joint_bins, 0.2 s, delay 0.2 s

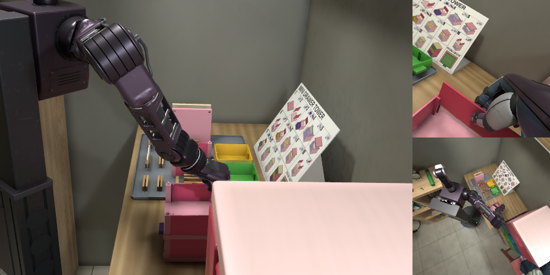R joints 65 125 -127 123 -38 -23 148, 181 -475 941, 24 11 -96, 74 -66 11, 0, tips 12 32 104, 20 45 105, 6 43 106, -9 35 48, -18 35 44. Torso joints 757. Base. Camera -585 -1059 1525, 70 57 -42, 65 -76 5

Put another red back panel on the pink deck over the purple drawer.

138 125 117 123 124 127 130 0 128 128 128 128 128 128 128 128 128 128 128 128 128 128 128 128 128 128 128
